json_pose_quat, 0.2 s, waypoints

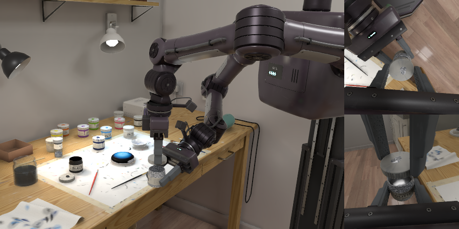R 461 -99 121, 86 31 -41, 34 -94 0, 46. L 461 -99 190, 0 0 -100, 36 93 0, 51. Camera 812 731 576, -41 -87 -28, -91 41 5
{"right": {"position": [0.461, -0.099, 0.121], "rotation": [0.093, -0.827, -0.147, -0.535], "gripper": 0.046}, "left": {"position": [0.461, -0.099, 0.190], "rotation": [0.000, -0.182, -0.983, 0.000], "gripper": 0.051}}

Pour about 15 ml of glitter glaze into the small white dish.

{"right": {"position": [0.460, -0.098, 0.121], "gripper": 0.037}, "left": {"position": [0.460, -0.099, 0.216], "rotation": [0.001, -0.182, -0.983, -0.001], "gripper": 0.042}}
